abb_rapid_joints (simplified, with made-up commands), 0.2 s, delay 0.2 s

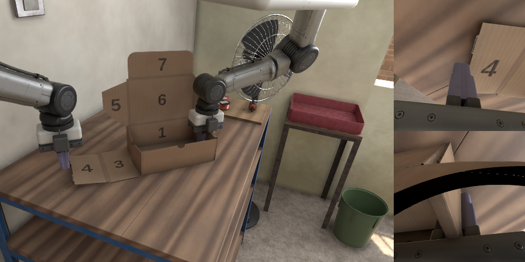R joints 18 32 -82 108 23 -79 95, 226 -98 871, 0 0 -100, -28 -96 0, 9. L joints 35 52 -87 101 45 -60 44, 340 284 883, 0 0 -100, -29 -96 0, 0. Torso joints 591. Base. Camera -322 477 1329, 63 -62 -47, -67 -74 8
T_ROB_R: MoveAbsJ [18.3,31.5,-82.0,107.6,22.7,-79.2,94.7], v10, fine, tool0;
T_ROB_R: g_MoveTo 9.2;
T_ROB_L: MoveAbsJ [35.0,51.7,-86.7,100.6,45.1,-59.8,43.8], v10, fine, tool0;
T_ROB_L: g_MoveTo 0.0;
Set_torso [590.7];
Set_base [0.0,0.0,0.0];

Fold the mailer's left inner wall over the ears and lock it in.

T_ROB_R: MoveAbsJ [18.1,31.5,-82.1,107.1,22.5,-78.7,94.7], v10, fine, tool0;
T_ROB_R: g_MoveTo 8.4;
T_ROB_L: MoveAbsJ [34.1,50.5,-86.8,98.1,44.5,-58.4,43.3], v80, fine, tool0;
Set_base [-0.1,0.2,0.0];
